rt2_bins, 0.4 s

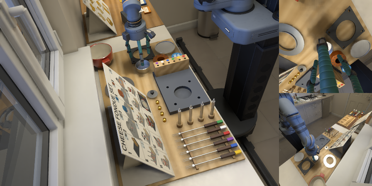R 551 -29 895, -1 0 -100, -7 -100 1, 95. Base. Camera 694 929 1662, -7 -68 -73, -96 24 -13

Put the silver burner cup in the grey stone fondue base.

0 125 131 107 128 128 128 66 128 128 128
